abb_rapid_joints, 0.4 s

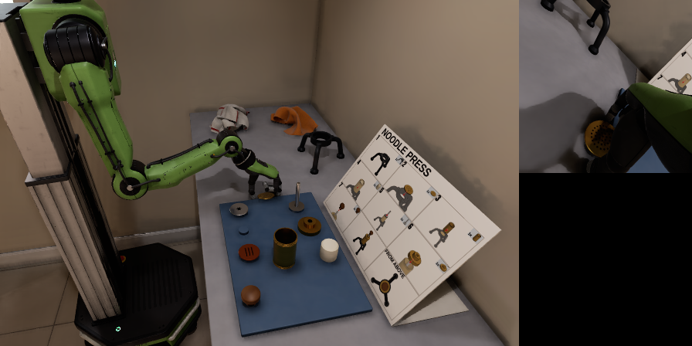R joints 4 12 105 -72 5, 507 -252 16, 0 -15 -99, 100 -8 2, 44, tips 15 6 124, 15 87 125, 6 44 74, -10 40 66. Torso joints 774. Base. Camera 238 -1053 701, 24 78 -58, 96 -29 0
MoveAbsJ [4.1,11.6,104.8,-71.7,5.1], vmax, fine, tool0;
g_MoveTo 43.8;
Set_thumb [15.1,6.4,124.3];
Set_index [15.2,86.8,125.4];
Set_middle [6.2,43.5,74.0];
Set_ring [-10.1,40.5,66.3];
Set_torso [773.7];
Set_base [0.0,0.0,0.0];

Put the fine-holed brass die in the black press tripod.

g_MoveTo 37.3;
Set_thumb [15.1,10.1,124.3];
Set_index [15.3,80.4,125.4];
Set_middle [6.2,43.5,73.8];
Set_ring [-10.1,40.5,66.4];
